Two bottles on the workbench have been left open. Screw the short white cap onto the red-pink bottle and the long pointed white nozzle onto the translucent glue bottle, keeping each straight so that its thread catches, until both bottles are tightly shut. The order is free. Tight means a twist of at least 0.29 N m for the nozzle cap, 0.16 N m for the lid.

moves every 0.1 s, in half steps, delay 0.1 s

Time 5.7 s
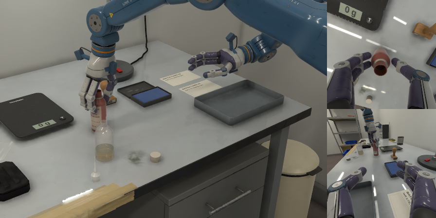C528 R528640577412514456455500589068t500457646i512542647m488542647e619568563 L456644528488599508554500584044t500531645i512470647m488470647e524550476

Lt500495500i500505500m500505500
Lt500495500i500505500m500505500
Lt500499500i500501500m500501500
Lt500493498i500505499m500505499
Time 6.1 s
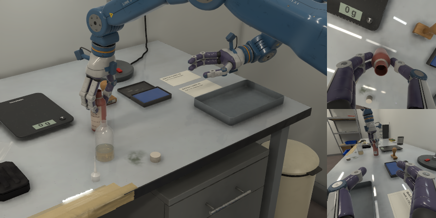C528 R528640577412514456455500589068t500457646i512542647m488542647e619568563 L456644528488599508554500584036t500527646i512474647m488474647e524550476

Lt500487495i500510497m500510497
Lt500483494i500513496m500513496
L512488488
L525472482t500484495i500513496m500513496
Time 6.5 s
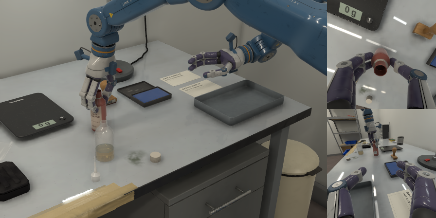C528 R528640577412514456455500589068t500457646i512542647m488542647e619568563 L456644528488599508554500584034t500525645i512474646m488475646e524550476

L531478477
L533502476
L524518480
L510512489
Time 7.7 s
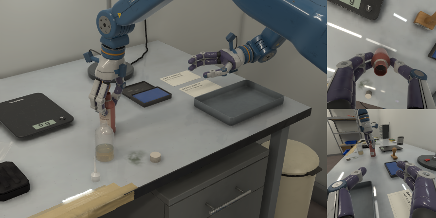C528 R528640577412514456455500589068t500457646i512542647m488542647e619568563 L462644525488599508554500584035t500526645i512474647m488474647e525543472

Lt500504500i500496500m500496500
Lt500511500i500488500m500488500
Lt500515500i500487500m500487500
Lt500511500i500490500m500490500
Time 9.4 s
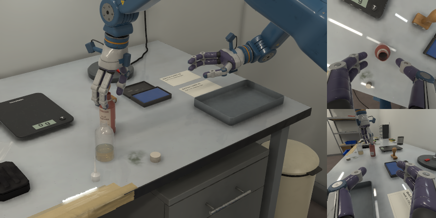C528 R528640577412514456455500589068t500457646i512542647m488542647e619568563 L466635521489599506546500589064t500541645i512460647m488460647e528535466

L573532416495454489500
L574540413494454487500
L574542411494454487500
L575546408495452489500
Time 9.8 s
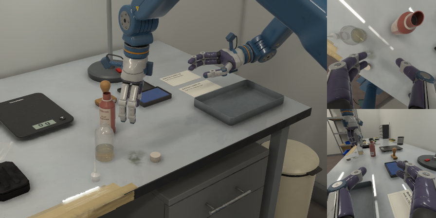C528 R528640577412514455455500589068t500457646i512542647m488542647e619568563 L481640506494600502517499599064t500541645i512460647m488460647e528530452

L560546429496464491500
L537544452497482495500
L519530474
L509512485
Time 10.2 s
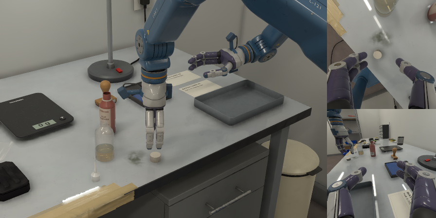C528 R528640577412514456455500589068t500457646i512542647m488542647e619568563 L493649493500600500493500600064t500541645i512460647m488460647e523534438

hold
hold
R504496494 Lt500499500i500501500m500501500
L504500489t500488500i500512500m500512500
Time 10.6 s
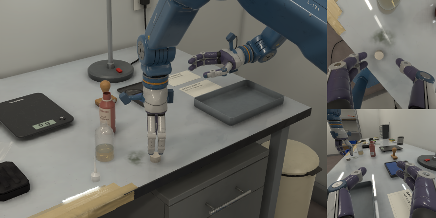C528 R528640577412514456455500589068t500457646i512542647m488542647e619568563 L494651493500600500493500600064t500541645i512460647m488460647e523535438

hold
L506504489t500488500i500512500m500512500
L506506489t500497500i500502500m500502500
L506508489t500492499i500506499m500506499
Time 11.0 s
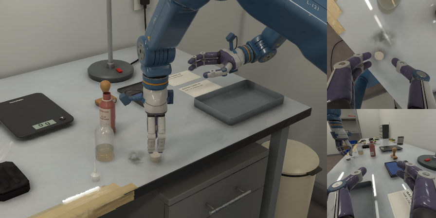C528 R528640577412514456455500589068t500457646i512542647m488542647e619568563 L494652492501600500493500600042t500530645i512471647m488471647e523535438

L505508487t500497499i500503499m500503499
L505508487t500491498i500508498m500507498
L506508489t500498500i500502500m500502500
L506508489t500494499i500505500m500505500
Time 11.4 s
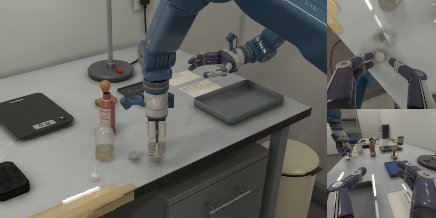C528 R528640577412514456455500589068t500457646i512542647m488542647e619568563 L494654492501600500493500600032t500524644i512476646m488476646e522536439

L506508489t500504501i500498501m500498501
L506508489t500504501
L506508489i500497501
L506508489
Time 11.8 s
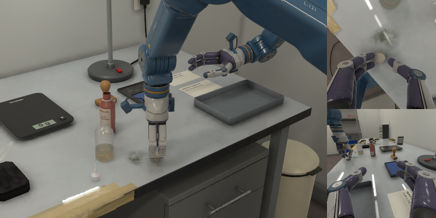C528 R528640577412514456455500589068t500457646i512542647m488542647e619568563 L494657492501600500493500600030t500524645i512477646m488477646e521537440

L504506489
L504506489
L504508489
L504506489
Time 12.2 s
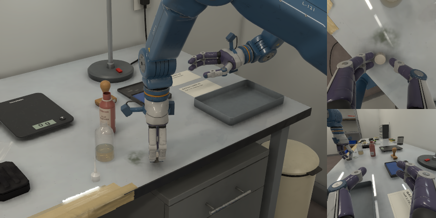C528 R528640577412514456455500589068t500457646i512542647m488542647e619568563 L494659492501600500493500600033t500526645i512475647m488475646e521538441

L504504489
L504502489
L504502489
L504504489
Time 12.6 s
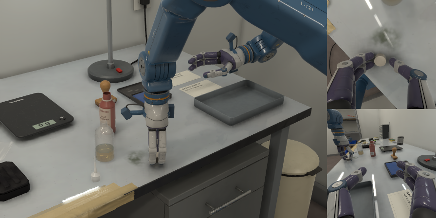C528 R528640577412514456455500589068t500457646i512542647m488542647e619568563 L494661492501600500493500600033t500526645i512475647m488475646e520539442

L504496489
L504496489i500499500
hold
hold
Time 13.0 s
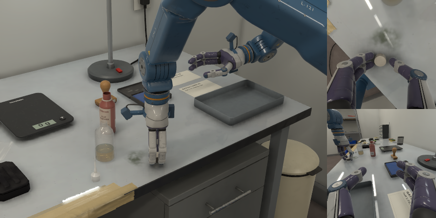C528 R528640577412514456455500589068t500457646i512542647m488542647e619568563 L494661492500600500493500600033t500526645i512475647m488475646e520539442

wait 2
Li500501500
Lt500496500i500505500m500504500
hold
Lt500496500i500505500m500504500
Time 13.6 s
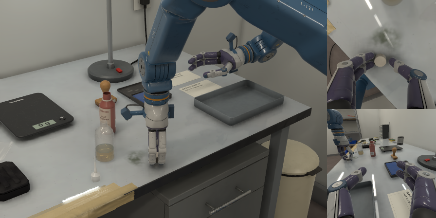C528 R528640577412514456455500589068t500457646i512542647m488542647e619568563 L494661492501600500493500600030t500524645i512477646m488477646e520539442

Lt500496500i500505500m500504500
Lt500496500i500505500m500504500
Lt500496500i500505500m500504500
Lt500501500i500501500m500504500
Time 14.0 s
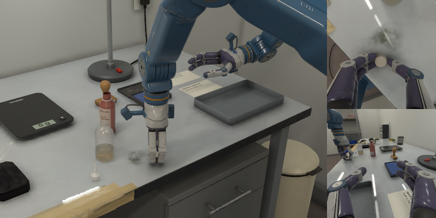C528 R528640577412514456455500589068t500457646i512542647m488542647e619568563 L494661492501600500493500600021t500520645i512482647m488481646e520539442

Li500499500m500504500
Lt500496499i500503499m500501500
Lt500491497i500506498m500502499
Lt500490497i500507498m500503498
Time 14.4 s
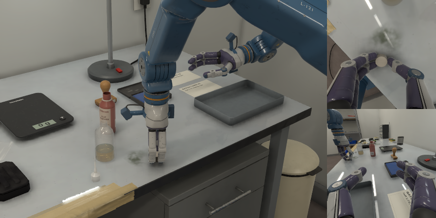C528 R528640577412514456455500589068t500457646i512542647m488542647e619568563 L494661492501600500493500600020t500520645i512482647m488483647e520539442

Lt500493498i500505498
L505482491i500506498m500505498
L503458492i500507498
L492432506499494503500t500493498
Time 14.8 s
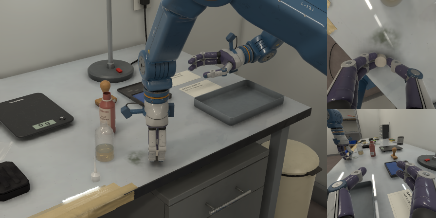C528 R528640577412514456455500589068t500457646i512542647m488542647e619568563 L494660492501600500493500600019t500518645i512483646m488483646e521539442

L475414527497486508500
L458414552494480511500
L445428572495476513500t500492497m500506498
L439440579495476513500i500507498
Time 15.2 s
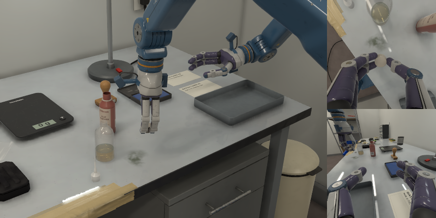C528 R528640577411514456455500589068t500457646i512542647m488542647e619568563 L487642501494600497482502598018t500518645i512483646m488483646e527530446

L437444578495476513500t500491497i500508498m500507498
L437444578493474514500t500490497i500509497
L438446577492474512500
L451460566493480510500
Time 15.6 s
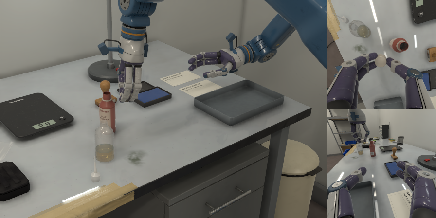C528 R528640577411514456455500589068t500457646i512542647m488542647e619568563 L473630518486599490464504593018t500518645i512483647m488483646e533530468

L468484546499488507500
L482498519
L494500501501498502500
hold
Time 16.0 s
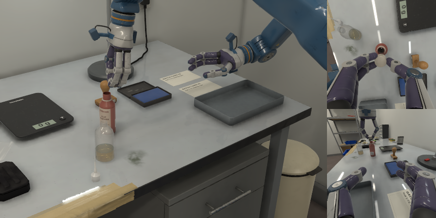C528 R528640577412514456455500589068t500457646i512542647m488542647e619568563 L466627528484598487457505590018t500518645i512483647m488483646e533538480

hold
hold
hold
hold
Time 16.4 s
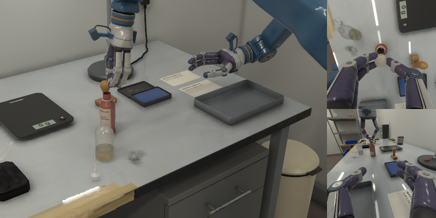C528 R528640577412514456455500589068t500457646i512542647m488542647e619568563 L466627528484598487457505590018t500518645i512483647m488483646e533539480

L500498491
hold
hold
hold
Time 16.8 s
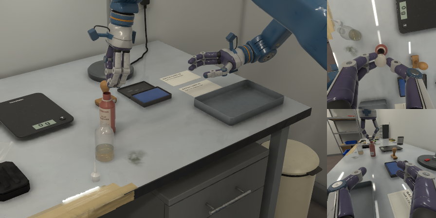C528 R528640577412514456455500589068t500457646i512542647m488542647e619568563 L465628527484598487457505590018t500518645i512483647m488483646e533539480

L503498492
L499502489
L497504488
L495506489
L495506489
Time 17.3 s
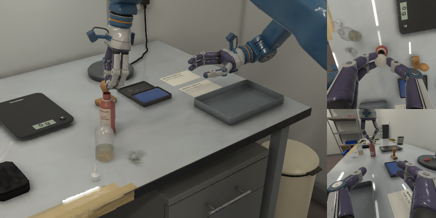C528 R528640577412514456455500589068t500457646i512542647m488542647e619568563 L465628527484598487457505590018t500518645i512483647m488483646e532539480

L498504490
L498504490
L497504488
L497506488
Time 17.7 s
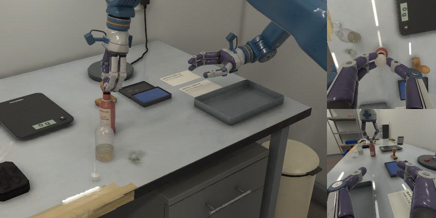C528 R528640577412514456455500589068t500457646i512542647m488542647e619568563 L463630526484598487457505590018t500518645i512483647m488483646e531541480

L500504491
L504504494
L506502493
L506502493
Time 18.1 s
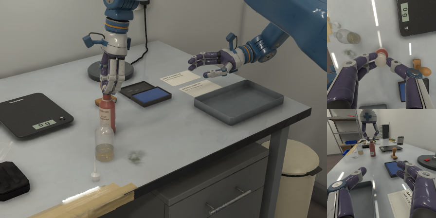C528 R528640577412514456455500589068t500457646i512542647m488542647e619568563 L463632525484598487457505590018t500518645i512483647m488483646e531542480

L504502494
L504504494
L503504492
L503504492
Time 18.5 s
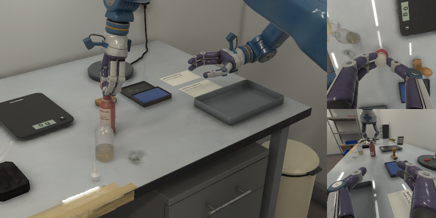C528 R528640577412514456455500589068t500457646i512542647m488542647e619568563 L463633525484598487457505590018t500518645i512483646m488483646e531542480

L503504492
hold
hold
hold
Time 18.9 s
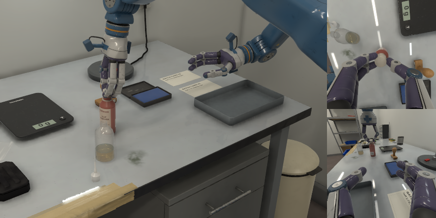C528 R528640577412514456455500589068t500457646i512542647m488542647e619568563 L463634525484598487457505590018t500518645i512483646m488483646e530543480

hold
hold
L505498496
hold
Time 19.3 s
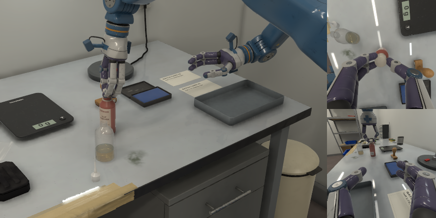C528 R528640577412514456455500589068t500457646i512542647m488542647e619568563 L463634525484598487457505590018t500518645i512483646m488483646e530543480

hold
L506496493
hold
hold
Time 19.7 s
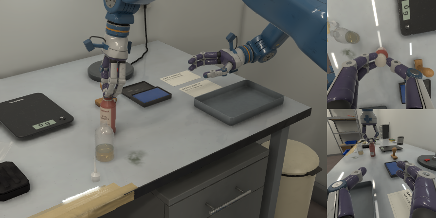C528 R528640577412514456455500589068t500457646i512542647m488542647e619568563 L463634526484598487457505590018t500518645i512483647m488483646e531543480

L500496491505500491500
L497494488510500480500
L496496486516500477500
L496498486519500480500
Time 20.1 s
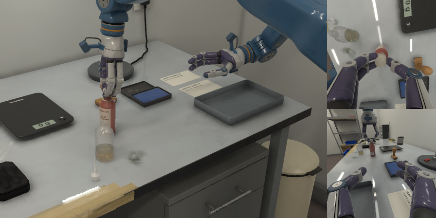C528 R528640577412514456455500589068t500457646i512542647m488542647e619568563 L462633525493599492457504590018t500518645i512483646m488483646e529545479

L499498489514500487500
hold
hold
hold
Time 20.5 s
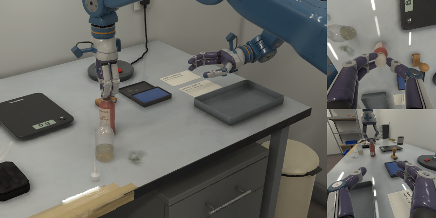C528 R528640577412514456455500589068t500457646i512542647m488542647e619568563 L461633525501600500458500591018t500518645i512483646m488483646e525547476

L505500491t500488495i500510496m500509497
L505508491t500481491i500516494m500514495
L505514491t500478490i500518493m500516494
L505516491t500478490m500517494
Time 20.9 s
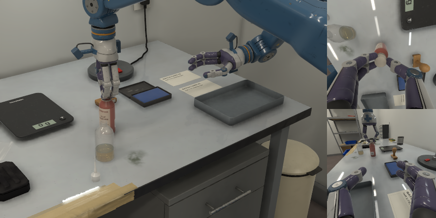C528 R528640577412514456455500589068t500457646i512542647m488542647e619568563 L461634525501600500458500591016t500517645i512484646m488483646e525548476

L507516490498502501500i500518493
L507512490500520500500m500517494
L505512491499544498500
L505512491499576498500
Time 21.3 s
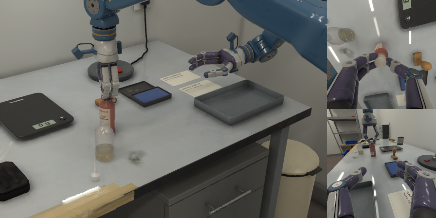C528 R528640577411514456455500589068t500457646i512542647m488542647e619568563 L462635525500600500467500594016t500517645i512484646m488484646e525548476

L507510492500598500500
L507510490500606500500
L507510490500608500500
L507510490500612500500
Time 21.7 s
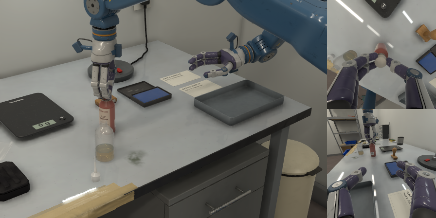C528 R528640577411514456455500589068t500457646i512542647m488542647e619568563 L462635525500600500536500593016t500517645i512484646m488484646e525548476

L506510489499610498500
L506508489499612498500
L506510489500610500500
L506510489500610500500
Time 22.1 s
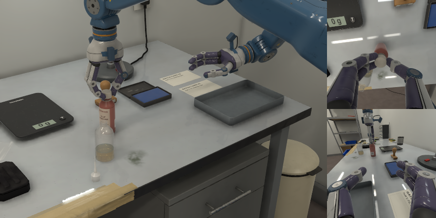C528 R528640577411514456455500589068t500457646i512542647m488542647e619568563 L462635525500600500592500539016t500517645i512484646m488484646e525548476

L504508489500610500500
L503508488499610498500
L503510488499612498500
L504510489497610499500
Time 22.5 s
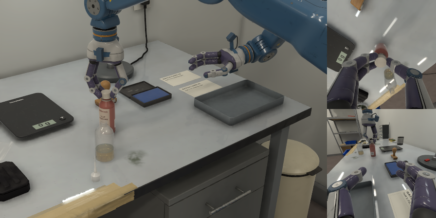C528 R528640577411514456455500589068t500457646i512542647m488542647e619568563 L462635524500600500592500462016t500517645i512484646m488484646e525547475

L504508489498612501500
L502510490500608500500
L502510490499608498500
L502508490497610499500
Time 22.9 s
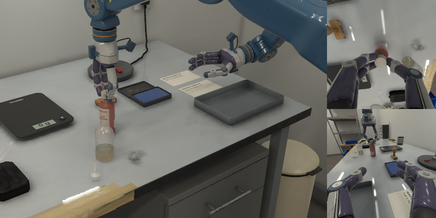C528 R528640577411514456455500589068t500457646i512542647m488542647e619568563 L462635524500600500537501407016t500517645i512484646m488484646e525547475

L503510492497604499500
L503510492500568500500
hold
hold
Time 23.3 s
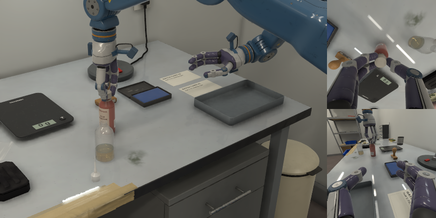C528 R528640577411514456455500589068t500457646i512542647m488542647e619568563 L462635524500600501479501402016t500517645i512484646m488484646e525548475

L503508492497500499500
hold
hold
L505490491
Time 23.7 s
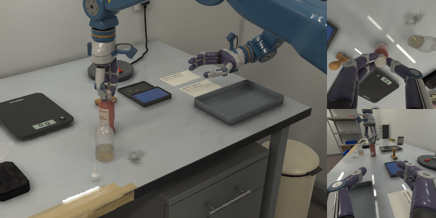C528 R528640577411514456455500589068t500457646i512542647m488542647e619568563 L461635524500600500478500402016t500517645i512484646m488484646e525548475

L509470496
L522448510
L541438527500496500500
L558448544501494502500
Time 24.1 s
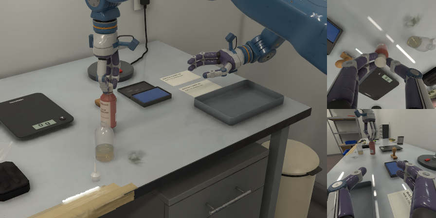C528 R527640577412514456455500589068t500457646i512542647m488542647e619568563 L464629526501600500478500402016t500517645i512484646m488483646e526545475

L568474552498494501500
L571490558500494500500
L570496560500494500500
L569496559500494500500
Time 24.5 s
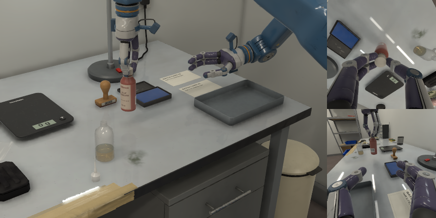C528 R528640577412514456455500589068t500457646i512542647m488542647e619568563 L475624537500600499482499402016t500517645i512484646m488483646e534539481

R503496492 L571496560502494499500
R490498487 L571494560502494499500
R473502479 L571494558502494499500
R453506469 L571496558502494499500
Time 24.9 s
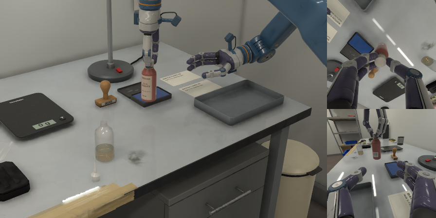C528 R526640576412514455455500589068t500457646i512542647m488542647e619569563 L491623553500600499487499401016t500517645i512484646m488483646e543538490

R438508460 L568496557502494499500
R433504456 L555496543
R436500457 L539496526502498499500
R452496463 L521498508
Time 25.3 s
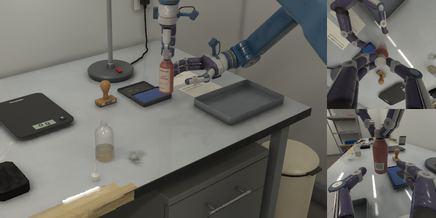C528 R512642570412514455455500589068t500457646i512542647m488542647e614576558 L503623565500600499490499401016t500517645i512484646m488483646e551539498

R471494471
R490494483
hold
L505498496500500500500
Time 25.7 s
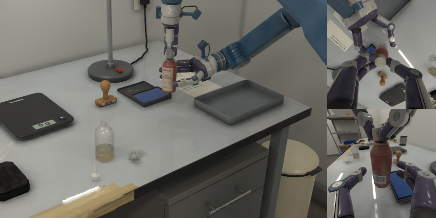C528 R505643566412514456455500589068t500457646i512542647m488542647e611581554 L504623566500600500490500400016t500517645i512484646m488483646e552539499

hold
hold
Rt500505500i500495500m500495500 L506496493t500479490m500518492
hold
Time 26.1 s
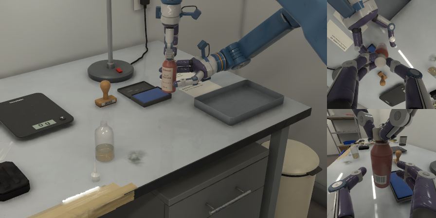C528 R505643566411514456455500589067t500457646i512542647m488542647e611581554 L504623566500600500490500400016t500517645i512484646m488483646e552540499

Rt500505500i500495500m500495500
Rt500505500i500495500m500495500
Rt500505500i500495500m500495500
Rt500505500i500495500m500495500
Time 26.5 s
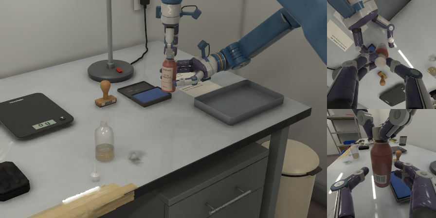C528 R505643566411514456455500589055t500463646i512536647m488536647e611581554 L504623566500600500490500400016t500517645i512484646m488484646e552540499

Rt500505500i500495500m500495500
Rt500505500i500495500m500495500
Rt500505500i500495500m500495500
Rt500505500i500495500m500495500
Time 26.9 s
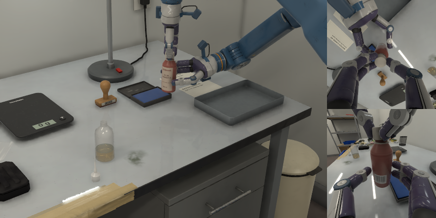C528 R505643566411514456455500589044t500469646i512530647m488530647e611581554 L504623566500600500490500400016t500517645i512484646m488484646e552540499

Rt500506500i500495500m500495500
Rt500501500i500499500m500495500
Rt500506498i500496499m500496499
Rt500515495i500489497m500490497
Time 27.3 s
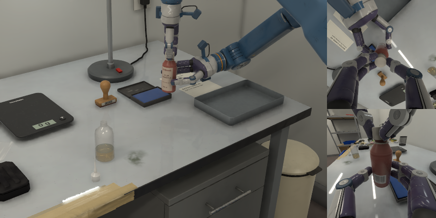C528 R505643566411514456455500589039t500471646i512528647m488527647e611581554 L504623566500600500490500400016t500517645i512484646m488484646e552540499

Rt500524491i500482494m500484494
Rt500524491i500481494m500482494
Rt500524491m500481494 L506498493500504500500
L504498494500522500500
